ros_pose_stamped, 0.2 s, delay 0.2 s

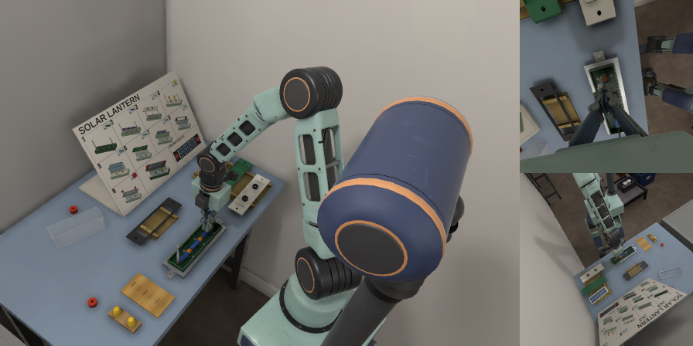R 423 -38 56, 0 0 -100, -98 -22 0, 0. Base. Camera -92 490 1025, 41 -59 -70, -72 -68 15
pose: {position: {x: 0.4228, y: -0.0376, z: 0.0564}, orientation: {x: -0.781, y: 0.624, z: -0.002, w: 0.001}}
gripper: {position: 0.0000}
base: {forward: 0.0000, left: 0.0000, turn_left: 0.000}

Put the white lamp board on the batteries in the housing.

pose: {position: {x: 0.4250, y: -0.0558, z: 0.0962}, orientation: {x: -0.781, y: 0.624, z: -0.002, w: 0.001}}
gripper: {position: 0.0467}
